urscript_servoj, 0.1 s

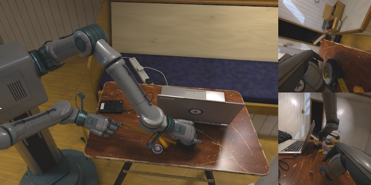R joints 99 -1 68 109 -4 69 -55, 409 282 819, 14 66 -74, 92 19 34, 1, tips 15 33 122, 16 62 122, 6 36 87, -8 31 78, -18 32 70. L joints 129 16 -3 81 79 45 -119, 637 460 802, -16 50 -85, -89 -45 -10, 58, tips 15 5 122, 16 -100 120, 7 -36 87, -8 -32 78, -19 -33 70. Torso joints 666. Camera 927 -23 1552, -56 47 -68, 65 76 -2
servoj([1.7226, -0.0144, 1.1848, 1.9000, -0.0751, 1.1959, -0.9628]) # right
rq_move(251) # right
set_thumb([0.015, 0.033, 0.122]) # right
set_index([0.016, 0.062, 0.122]) # right
set_middle([0.006, 0.036, 0.087]) # right
set_ring([-0.008, 0.031, 0.078]) # right
set_little([-0.018, 0.032, 0.070]) # right
servoj([2.2534, 0.2741, -0.0550, 1.4153, 1.3870, 0.7831, -2.0741]) # left
rq_move(97) # left
set_thumb([0.015, 0.005, 0.122]) # left
set_index([0.016, -0.100, 0.120]) # left
set_middle([0.007, -0.036, 0.087]) # left
set_ring([-0.008, -0.032, 0.078]) # left
set_little([-0.019, -0.033, 0.070]) # left
set_torso([0.666])

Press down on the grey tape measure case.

servoj([1.7058, -0.0394, 1.1732, 1.8792, -0.0937, 1.2043, -0.9535]) # right
set_index([0.015, 0.062, 0.122]) # right
set_little([-0.018, 0.032, 0.071]) # right
servoj([2.2360, 0.2725, -0.0624, 1.4181, 1.3699, 0.7641, -2.0378]) # left
rq_move(122) # left
set_thumb([0.015, -0.003, 0.122]) # left
set_index([0.015, -0.091, 0.122]) # left
set_little([-0.018, -0.032, 0.071]) # left
